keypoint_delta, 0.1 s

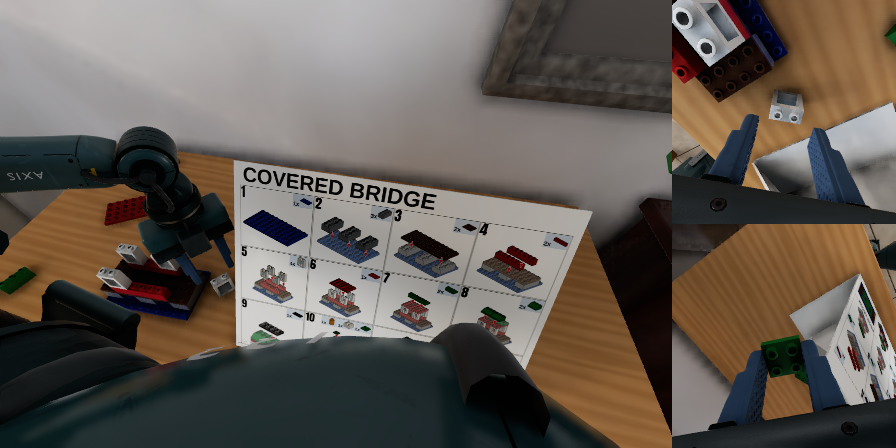R 342 179 228, 0 100 1, -52 1 -86, 31. L -206 433 266, 7 99 -10, 82 0 57, 44. Base. Head 22 50. Camera 511, 0 77 64, 100 0 0

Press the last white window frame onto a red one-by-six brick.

R500500500484500474516500526 L500512501499500501501500499 B500500500 E500500
